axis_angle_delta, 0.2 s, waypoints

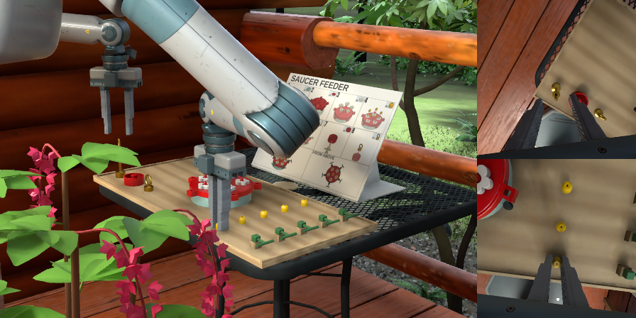R 373 -307 757, 0 0 -100, -39 -92 0, 16. L 571 131 876, 0 0 -100, 31 -95 0, 49. Camera -816 -1031 1292, 84 48 -27, 50 -87 0

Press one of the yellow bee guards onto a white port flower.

right position: 0.2 0.1 1.2; rotation: -0.13 -0.98 -0.11 0.1; gripper: 0.0
left position: 0.0 0.0 0.0
